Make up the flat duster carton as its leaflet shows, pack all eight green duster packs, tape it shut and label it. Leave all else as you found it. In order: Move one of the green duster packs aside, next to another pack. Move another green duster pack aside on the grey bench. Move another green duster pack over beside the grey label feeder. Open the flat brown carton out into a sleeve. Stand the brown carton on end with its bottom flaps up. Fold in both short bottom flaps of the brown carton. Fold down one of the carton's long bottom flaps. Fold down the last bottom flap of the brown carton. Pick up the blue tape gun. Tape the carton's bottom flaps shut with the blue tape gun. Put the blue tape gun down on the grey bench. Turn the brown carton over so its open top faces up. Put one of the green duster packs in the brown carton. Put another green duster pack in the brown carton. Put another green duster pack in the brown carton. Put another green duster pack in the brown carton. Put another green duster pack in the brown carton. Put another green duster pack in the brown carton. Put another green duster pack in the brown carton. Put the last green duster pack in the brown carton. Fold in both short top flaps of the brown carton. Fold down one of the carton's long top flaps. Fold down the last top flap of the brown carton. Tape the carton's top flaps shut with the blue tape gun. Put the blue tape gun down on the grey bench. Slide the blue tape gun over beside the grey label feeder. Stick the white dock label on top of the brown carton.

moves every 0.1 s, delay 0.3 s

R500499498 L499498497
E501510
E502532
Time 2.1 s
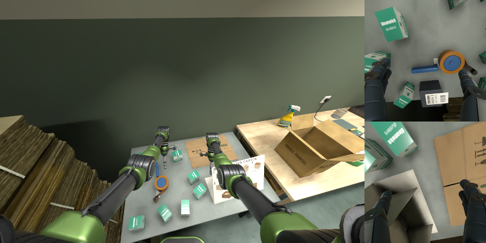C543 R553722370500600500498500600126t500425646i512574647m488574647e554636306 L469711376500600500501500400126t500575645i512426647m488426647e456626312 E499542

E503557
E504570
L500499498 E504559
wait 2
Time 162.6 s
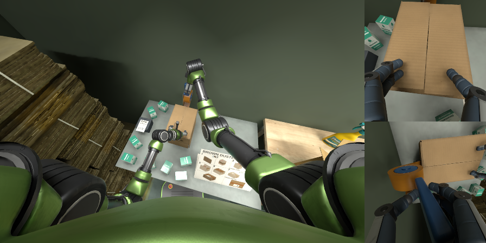C561 R511660405482598496473491404017t500481645i512515646m488515646e538627310 L494701347512576564596507473084t500551646i512450647m488450647e442656234 E500560

R492488472509499498500i500484492m500484493 Lt500506499
R491493470510499498500 Lm500495500
R491497469510499497500
R492501468511499497500
R492503468513499496500 Lt500505500
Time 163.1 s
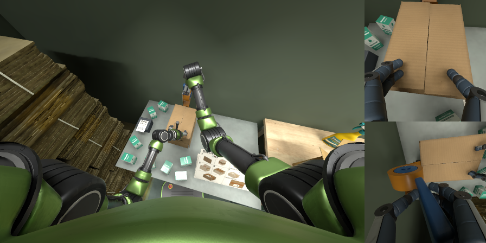C561 R509653397486598510473506404017t500481645i512515646m488515646e537635300 L494701347512576564596507474084t500551645i512450647m488450647e442656235 E500560

R492506468513499496500
R492507469513500497500
R493507470511500497500
R493506470509500498500 Lm500495500
R492504469506500498500
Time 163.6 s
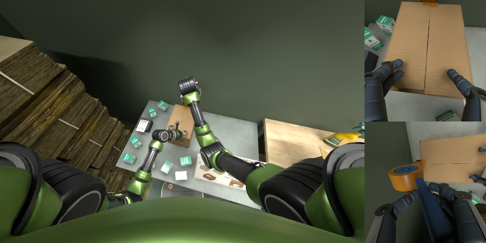C561 R506653387490596527475524406017t500481645i512515646m488516646e537646284 L494702347512576564596507474085t500552645i512450647m488450647e442656235 E500560

R492502468 Lt500505501
R491499466497500501500
R491496465492499502500 L500505499
R490496462491500503500 L496495500
R489497458492500502500 L490484501499498502500t500503500
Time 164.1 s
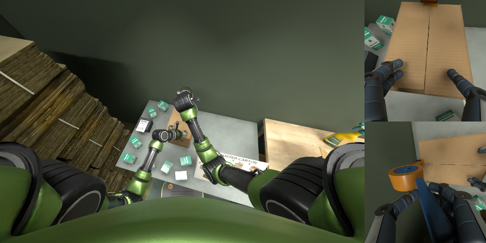C561 R503654375495590543476540412017t500481645i512515646m488516646e540652270 L494702348512576564596507474085t500552645i512450647m488449647e442656235 E500560

R488499455 L472475504498489501500m500500499
R488500452495500501500 L453469505497478499500t500498500m500503500
R488500450 L437468504496467497500t500496500m500504500
R488501450496500501500 L429467505497461495500t500496499
R487501452496500501500 L427463507498457492500
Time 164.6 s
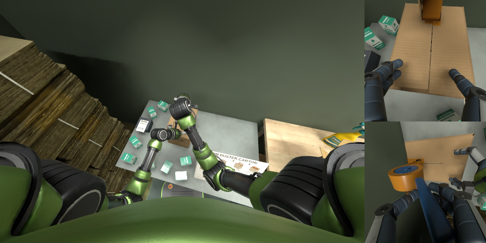C561 R498653360493593537476534409017t500481645i512515646m488516646e541653264 L491698348510577563597507476091t500556646i512450647m488446647e442656234 E500560

R488501454496500501500 L429460512500455490500
R488502456 L439460526502456487500
R489502457 L454463542503459486500
R489502458 L480475558502469486500
R490502458 L505489568499480487500
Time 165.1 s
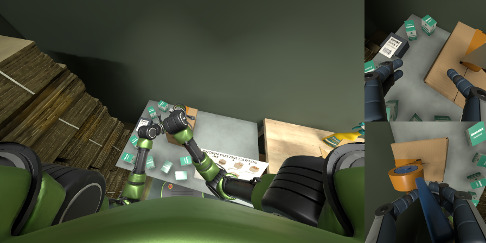C561 R493652342492593535476532409017t500481645i512515646m488516646e543655256 L464685351486580558597499525085t500551645i512450647m488449647e443656230 E500560

R490503460499500500500 L528505570494491488500
R491504462502500500500 L542515568490498489500
R491506466509501498500 L552523561485501488500
R492508469516501497500 L558528554480501486500
R492510472521502495500i500482492 L561533543472499482500
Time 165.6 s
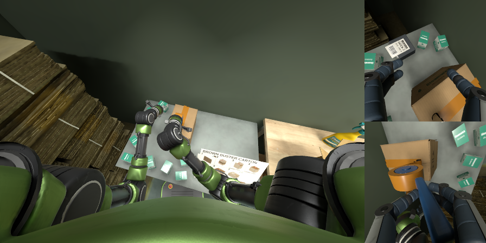C561 R489652326492593535475532409017t500481645i512515646m488516646e547656250 L456677372479584550578484560085t500551645i512450647m488449647e446656251 E500560

R493510474524502495500 L560535532465496479500
R493511476525502495500 L551532517460492478500
R493512477526501495500 L539525504457488478500
R492515478527501494500 L526516492458485479500
R492516478527501494500 L515508487462483482500
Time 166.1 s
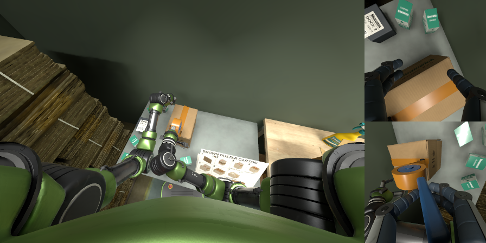C561 R486655315497586551476549416016t500482644i512515646m488516646e555657244 L475688391494596527575486565085t500551645i512450647m488449647e452648283 E500560

R492517478527502494500t500524489i500484493m500486495 L507509487473487488500
R493516479526502495500 L503513491
R495511484520501496500 L501518495
L501519498
L501514498
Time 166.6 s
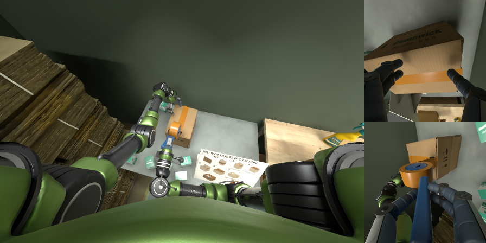C561 R483660307505563577479576439016t500481646i512514645m488514644e560656243 L489697390522594475561507579085t500551645i512450647m488449647e454632306 E500560

Rt500525488i500486495m500488496
L500510497t500503501
hold
Lt500504501
Lt500505501
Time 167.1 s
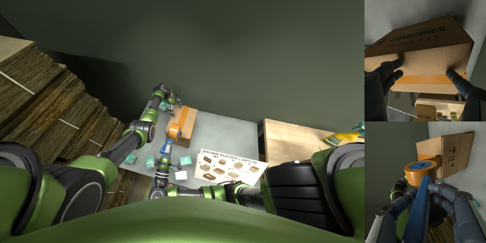C561 R482664303508546588482588456016t500480646i512513644m488514644e560657244 L490701391528591469557510581083t500549645i512450647m488449647e453630310 E500560

Lt500506501
Lt500506501
R501500501502500500500 Lt500507501
R501500502
hold
Lt500506500
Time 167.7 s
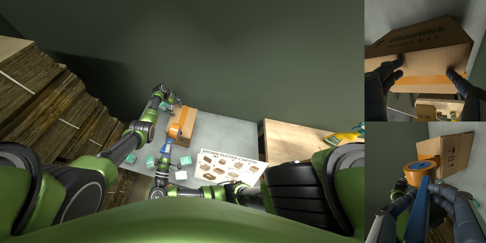C561 R482664304508546588482588456016t500481646i512513644m488514644e560657244 L490701391528591471558508581083t500550646i512450647m488449647e453630310 E500560

Rt500526487i500486496m500489497
hold
hold
hold
R501500493499497500500 Lt500503500
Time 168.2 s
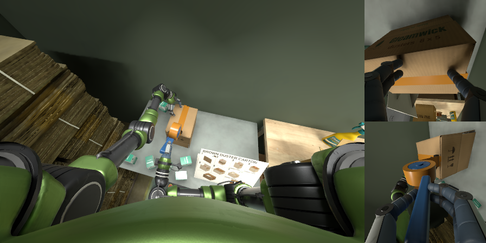C561 R482664304508546589482588456016t500481646i512514644m488514645e560657244 L490701391529591471557508582086t500552646i512450647m488449647e453630310 E500560

R501501486497495501500
R501503482496493502500
R501507483497494502500 Lt500502500
R500512487499496501500
R500516492502498500500i500484494m500486495
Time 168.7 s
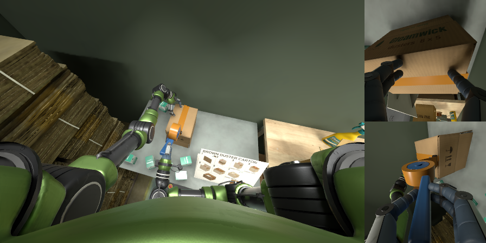C561 R482664302505548588482587454016t500482645i512515645m488515645e562656244 L490701391529591471557508581086t500553645i512449647m488449647e453630310 E500560

R500514498505500499500 L500509496
R501508503508501499500
R502503506510501499500
R502500507510501500500 Lt500505501
R502499505508501500500
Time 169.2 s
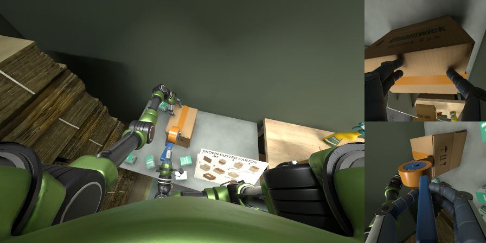C561 R481668298501548588484587453016t500483645i512515645m488516646e564656245 L490701391529591471557508581084t500550645i512449647m488449647e453630310 E500560

hold
hold
hold
hold
hold
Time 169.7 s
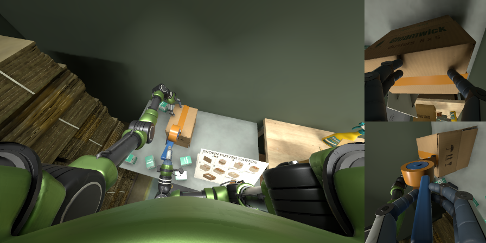C561 R482669300502539592483591462016t500482645i512515645m488516645e564656245 L490701391529591471557508581086t500552646i512449647m488449647e453630310 E500560

R500500501502500500500
R500500500506501499500
R500501500510501499500 Lt500502500
R500500500510501499500
hold
R501499500
Lt500501501
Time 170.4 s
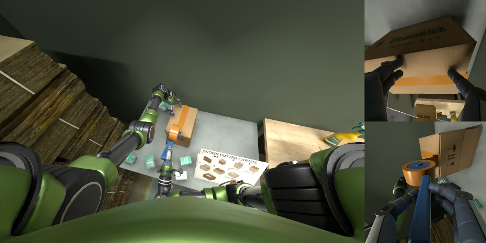C561 R482669300503533594484593468016t500482645i512515645m488515645e563656245 L490701391529591471557508581086t500553646i512449647m488449647e453630310 E500560

hold
Lt500500501
hold
R500499500 Lt500501500
R500499500502500500500
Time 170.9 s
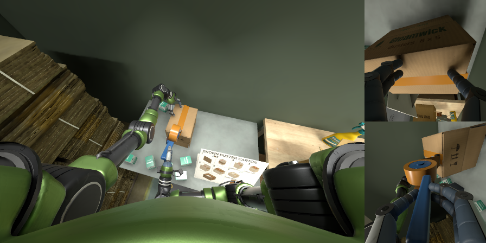C561 R482669300504530595484594471016t500482645i512515645m488515645e562656245 L490701391529591471557508581086t500552646i512449647m488449647e453630310 E500560

R500500500507501499500
R500501500510502499500
R500501500510501499500
R500500500
Lt500503501
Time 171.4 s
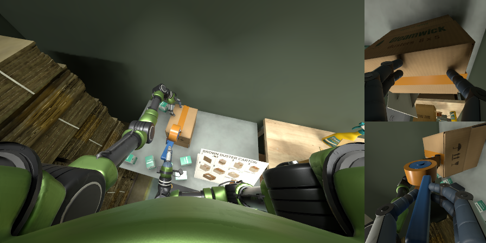C561 R482669300504528596484595473016t500482645i512515645m488515645e562656245 L490701391529591471558508581084t500551645i512449647m488449647e453630310 E500560

hold
hold
hold
Lt500503500
hold
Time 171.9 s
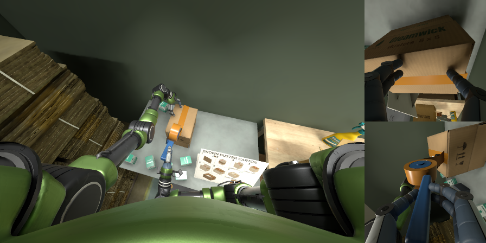C561 R482669300505522597484597479016t500482645i512515645m488515645e561657245 L490701391529591471558508581084t500551645i512449647m488449647e453630310 E500560

R501499500502501500500 Lt500504500
R500500500506501499500t500525487i500485495m500487496
R500501500510502499500
R500501500510501499500
Lt500502501
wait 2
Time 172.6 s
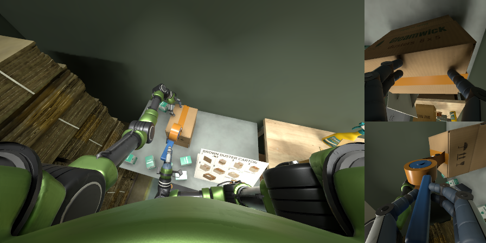C561 R482669300506520598484597482016t500482645i512515645m488515645e560657245 L490701391529591471557508581086t500552645i512449647m488449647e453630310 E500560

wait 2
Lt500502501
hold
R500501500504501499500 Lt500501501
R500503500507501499500
R500505500509501499500
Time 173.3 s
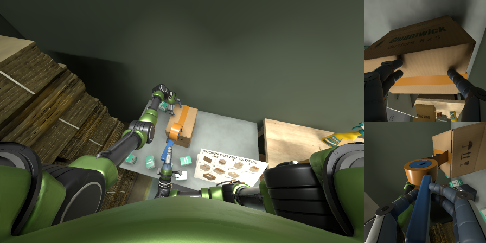C561 R482669300506513599484598488016t500482645i512515645m488515645e559657245 L490701391529591471557508581085t500552646i512449647m488449647e453630310 E500560

R501507500508501499500 Lt500502500
R501510500506501499500
R501514500
R501517501
R501519501
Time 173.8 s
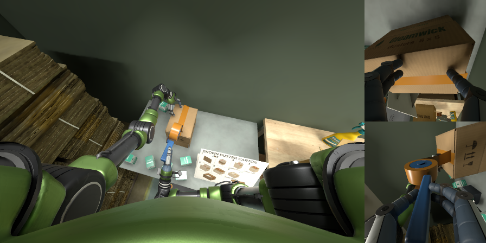C561 R482671300508506600485599495016t500482645i512515645m488515645e557657245 L490701391529591471557508581084t500551646i512449647m488449647e453630310 E500560

R501520501 Lt500503500
R501517501500500500500
R501508505497500501500
R503498509494500502500
R504492512492500502500
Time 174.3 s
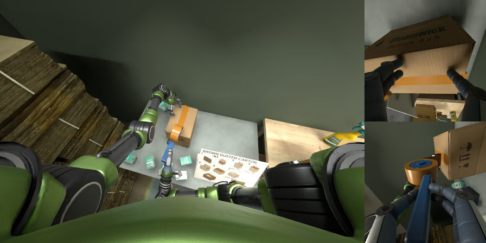C561 R482678300508505600485599497016t500482645i512515645m488515645e553657244 L490701391529591471558508581085t500552645i512449647m488449647e453630310 E500560

R504489512492500502500
R504488513491499502500
R504488513491499502500t500525486i500485496 Lt500502501
R504487513491499503500
R505488513491500503500
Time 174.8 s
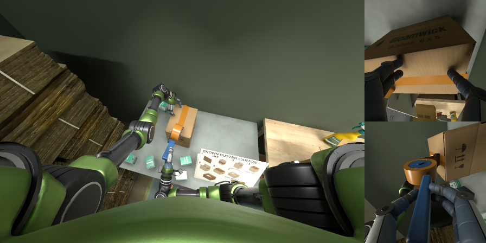C561 R483678303508514599483598488016t500482645i512515645m488515645e556657245 L490701391529591471558508581085t500552645i512449647m488449647e453630310 E500560

R504487513491500503500
R504488512492500502500
R503492508
Lt500504500
R501498502
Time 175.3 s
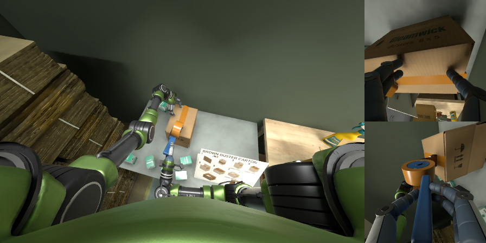C561 R484673308506529595479594473016t500483644i512517646m488516646e561657244 L490701391529591471558508581084t500550646i512449647m488449647e453630310 E500560

Lt500505500
Rt500523488i500483494m500485494
hold
hold
hold
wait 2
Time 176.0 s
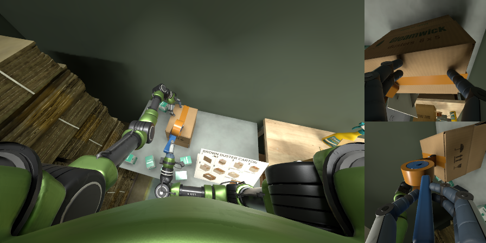C561 R485672310506532594479593470016t500484644i512517646m488517646e562656244 L490701391529591471558508581085t500551645i512449647m488449647e453630310 E500560

hold
hold
R500499500500500500500 Lt500504501
hold
hold
hold
hold
Lt500504500
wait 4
Lt500503500
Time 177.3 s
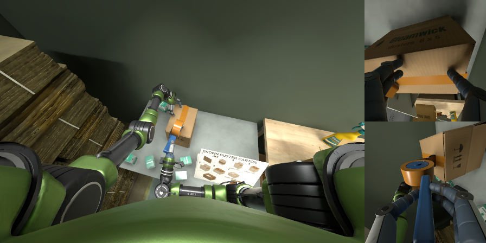C561 R485672310506533594478593469016t500484644i512517646m488517646e562656244 L490701391529591471557508581085t500552646i512449647m488449647e453630310 E500560

hold
hold
hold
hold
Lt500502500
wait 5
Lt500504501
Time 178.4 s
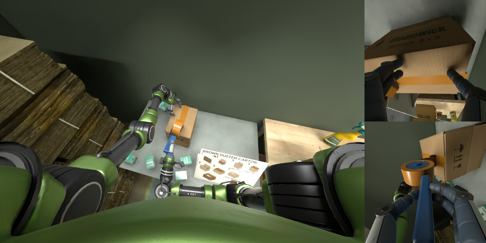C561 R485672310506533594478593469016t500484644i512517646m488517646e562656244 L490701391529591471558508581085t500551645i512449647m488449647e453630310 E500560

hold
hold
hold
hold
hold
hold
Lt500505500
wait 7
Lt500503501
hold
hold
Lt500503500
hold
hold
hold
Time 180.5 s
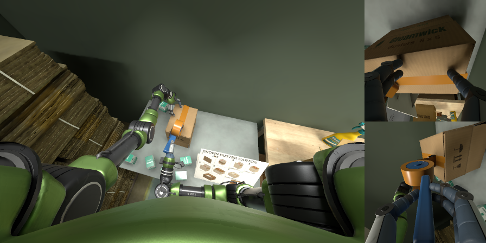C561 R485672310506533594478593469016t500484644i512517646m488517646e562656244 L490701391529591471557508581085t500552646i512449647m488449647e453630310 E500560

hold
hold
hold
hold
hold
hold
hold
hold
hold
Rt500522489i500482494m500484494
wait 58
Rt500521490i500481493m500483493
hold
hold
hold
hold
hold
hold
hold
hold
hold
hold
hold
R504491512493498501500t500519492i500485495m500486495
R507481523485497502500t500517493i500487496m500488496
R510473532479496503500t500515494m500489496
R512470535476495504500t500514494i500488496m500490496
R512469537475495505500t500513495m500490497
R512469537475495505500i500489497m500490497
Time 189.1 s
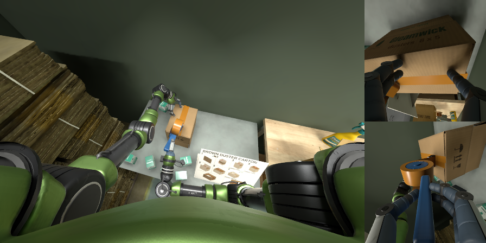C561 R485671311505536593478591466016t500483644i512516646m488516646e564656243 L490701391529591471558508581085t500552645i512449647m488449647e453630310 E500560

R511469537475495505500t500512496m500490497
R511468537476494505500
R511468538476494505500t500511496 Lt500506500
R510470537477495504500
R507477527482498500500 Lt500507500
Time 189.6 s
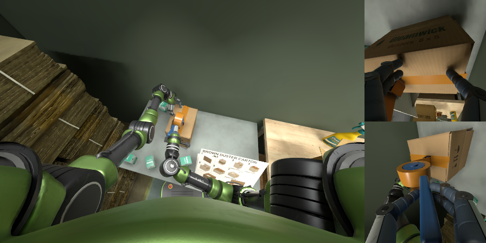C561 R490660326497568573477571433017t500483644i512517646m488518646e564656241 L490701391528591471558508581083t500550646i512449647m488449647e453630310 E500560

R503486516488501495500t500510496m500490496
R500493506494504491500 Lt500508500
R499497502496506489500
R499499500497507488500
R499499500497507489500
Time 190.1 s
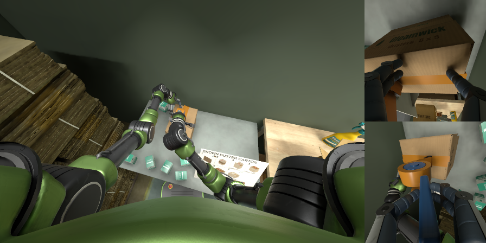C561 R493650338492586551478548415017t500483645i512517647m488517646e550656249 L490701391529591471558508581083t500550646i512449647m488449647e453630310 E500560

R499500500498505491500 Lt500507500
Rm500492498
hold
hold
Lt500508500
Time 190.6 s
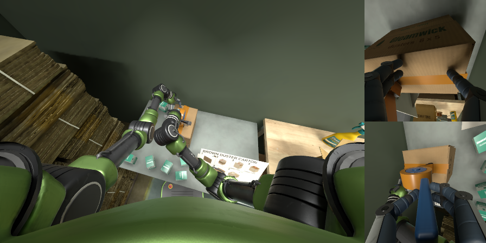C561 R493650338509588547478547415017t500482645i512517647m488516645e543655254 L490701391529591471558508581084t500551646i512449647m488449647e453630310 E500560

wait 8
Lt500506499
hold
hold
hold
hold
hold
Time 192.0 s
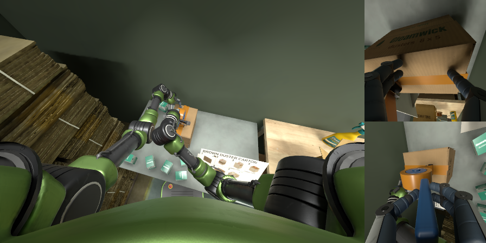C561 R493650338511588546478548415017t500483645i512517647m488516646e542655255 L490701391529591471558508581085t500552645i512449647m488449647e453630310 E500560

Lt500507500
hold
hold
Lt500507501
Ri500488495m500493498
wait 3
Lt500506500
hold
hold
Lt500506499
hold
R501501501498500500500t500514495i500486494m500491497
R501503500493499502500t500521491i500480491m500486495
R500505499488498503500i500480490m500485494
R499507499484497505500t500521490i500479490
R499508497483497505500m500484494 Lt500508500
R497507491487497504500 Lt500508500
R496506483t500518493i500477489m500482493
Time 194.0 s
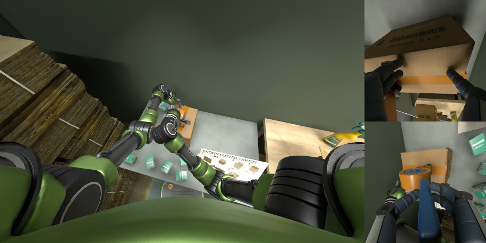C561 R493650338510590543478544413016t500483644i512516646m488516646e541655256 L490701391529591470558508581084t500551645i512449647m488449647e453630310 E500560

R493505475495499501500 Lt500509500
R493505471
R493505470495500501500 Lt500510500
R493505471 Lt500510500
R493506472499500500500
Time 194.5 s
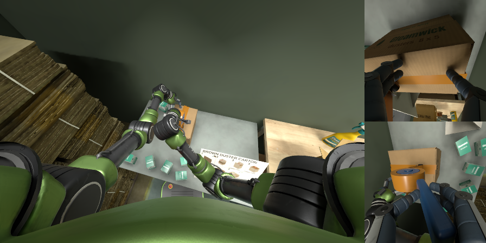C561 R491651333504595530480531407015t500484643i512516647m488517646e540654257 L490701391528591470558508581083t500550645i512449647m488449647e453630310 E500560

R493508473504500498500
R493511475511500497500
R494512477516500496500 Lt500510499
R494512479521500495500 Lt500511499
R494512479523500495500
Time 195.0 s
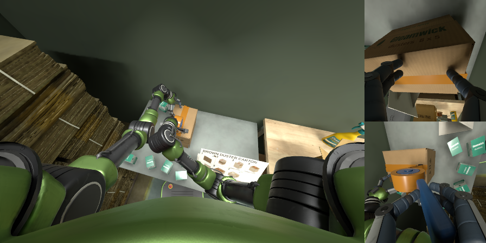C560 R488652322505594533480533408015t500484643i512516647m488517646e542655253 L490701391528591470558508581084t500551646i512449647m488449647e453630310 E500560

R494513480525500494500
R494515480526500494500
R494516480526500494500
R494518480527500494500t500517494i500481491m500486495
R494518480527499494500t500513496i500484493m500490496
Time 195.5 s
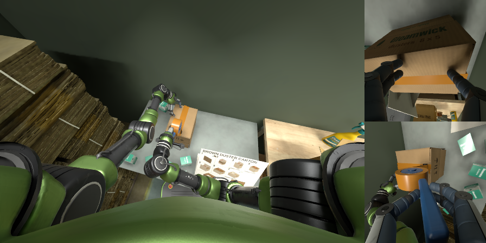C560 R485656315511583555482556419015t500484644i512516646m488517646e551657246 L490701391528591470558508581085t500552645i512449647m488449647e453630310 E500560

R495517482525499494500i500485493 Lt500506500
R496511487518499496500t500515495m500491497 Lt500505500
Rt500518492i500484493m500490496 Lt500504500
Rt500521491i500483493m500489496
Rt500523489i500482492m500487495 Lt500503501
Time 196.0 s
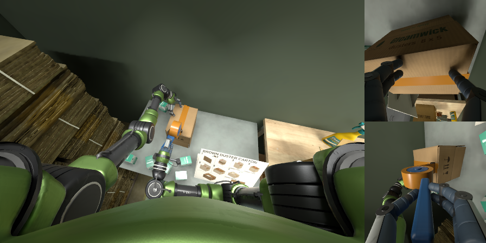C561 R483662306517554582489584447016t500482645i512515645m488515645e557657245 L490701391528591471558508581088t500555645i512450647m488449647e453630310 E500560

R501500500 Lt500502501
hold
R501500498500500500500 Lt500501500
R500499491498498501500
R499498482496496502500 Lt500501500
R499498477495495502500
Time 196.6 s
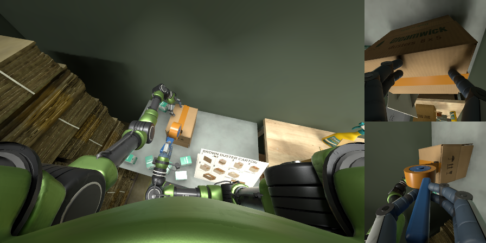C561 R482664304518547586491588454015t500482645i512514645m488515645e557657245 L490701391529591471557508581087t500554646i512449647m488449647e453630310 E500560

R499502476496495502500
R500510482498496501500
R499517488500498500500
R499515494
Lt500502501
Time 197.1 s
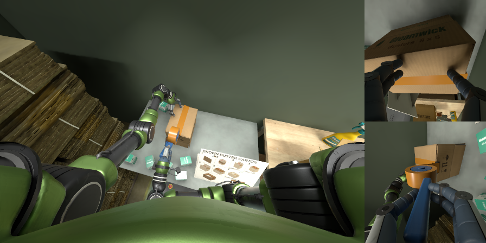C561 R481664297512552585491585449015t500482646i512514644m488514645e558657245 L490701391529591471558508581085t500552645i512449647m488449647e453630310 E500560

hold
hold
hold
Rt500524488i500483493m500488496
hold
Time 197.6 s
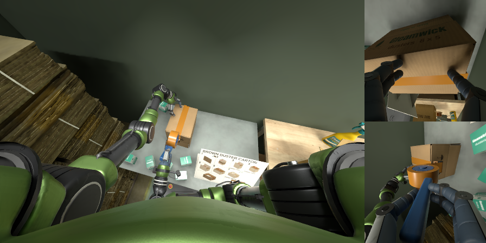C561 R481668295511552584492585448015t500482646i512514644m488514645e559657245 L490701391529591471558508581086t500552646i512449647m488449647e453630310 E500560

hold
hold
Lt500501500
hold
hold
hold
hold
Lt500503501
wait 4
Rt500525488i500483494m500489497
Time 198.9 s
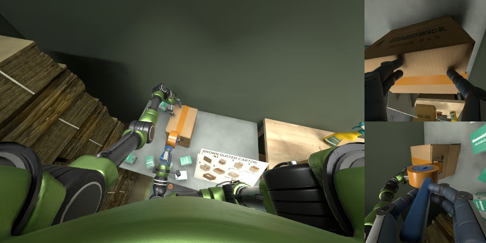C561 R481668295511552584492585448015t500482646i512514644m488514645e559657245 L490701391529591471558508581085t500551646i512449647m488449647e453630310 E500560

Lt500503500
hold
hold
R501499500
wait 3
R501498503507499499500 Lt500501501
R503497506512499497500
R504497508517499496500
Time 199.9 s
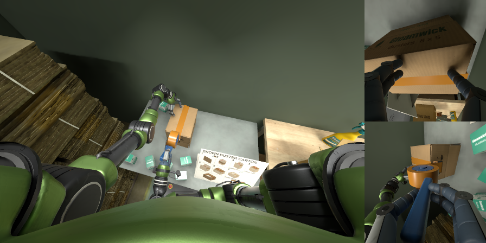C561 R481668295511552584492585448015t500482646i512515645m488515645e559657245 L490701391529591471557508581086t500552645i512449647m488449647e453630310 E500560

R504497508518499496500
R503498506514499497500
R502498503509499498500
hold
Lt500499501
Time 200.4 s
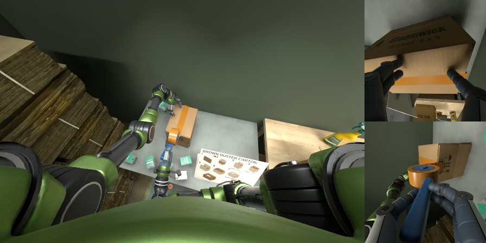C561 R482667297512540591495591460016t500482646i512515645m488515645e560657245 L490701391529591471557508581086t500552646i512449647m488449647e453630310 E500560

Lt500498501
hold
R501500502504500499500 Lt500497500
R501503502506500499500 Lt500496500
R501507502508500499500 Li500498500
R502513502508500499500 Lt500496501
R502516502 Lt500495501
